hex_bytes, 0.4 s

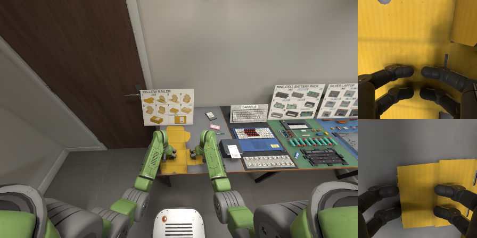R 141 811 357, -8 100 0, -100 -8 -1, 49, tips 19 -33 130, 18 32 131, -18 32 131, -18 -32 130. L -72 811 357, 12 99 0, -99 12 0, 9, tips 18 12 129, 18 -13 130, -18 -13 130, -18 12 129. Base. Camera 811, 0 75 66, 100 0 0

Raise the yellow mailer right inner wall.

7FF8337AAA2880C7FE9E87F37F980C8008008008008008008008008007FC7FC802800800800EA58027FC80F80080080080080080080081A80E800800800
